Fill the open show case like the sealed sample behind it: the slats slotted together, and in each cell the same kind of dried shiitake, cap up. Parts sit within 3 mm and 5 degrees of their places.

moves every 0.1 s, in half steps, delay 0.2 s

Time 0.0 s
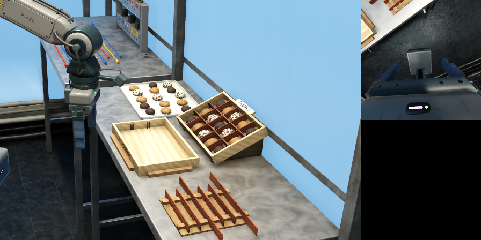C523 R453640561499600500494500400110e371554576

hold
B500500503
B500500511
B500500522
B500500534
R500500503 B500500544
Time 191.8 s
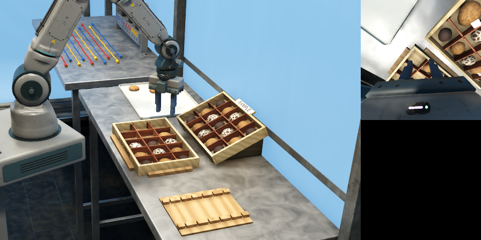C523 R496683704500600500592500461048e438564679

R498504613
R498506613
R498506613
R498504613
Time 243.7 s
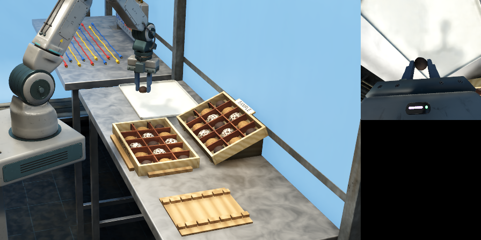C523 R472686754500600501596500474033e434568700

R485500390500506500500
R485500390499508501500
R484500389499508501500
R484502389499508501500
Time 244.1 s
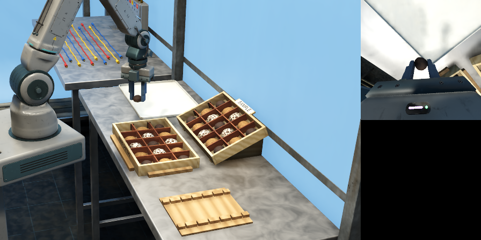C523 R469686731500600501595500469033e428561688

R485502390500508500500
R487504392499508499500
R487508397499506499500
R488518417
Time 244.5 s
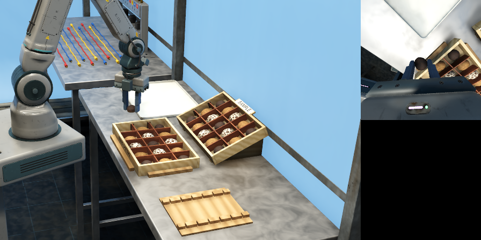C523 R466686708500600501593500463033e421557678

R492524442499502501500
R497516470
R498506490
hold
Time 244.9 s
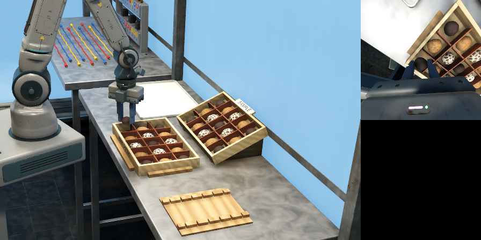C523 R463690690500600500592500460033e420556673

hold
hold
hold
hold
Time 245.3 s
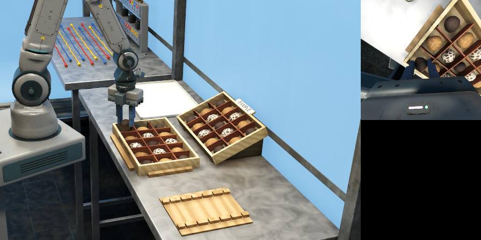C523 R463690689500600500592500460033e420556673

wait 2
R501504501
R501510501
R501518501
R499524501
R500526500
R500526500
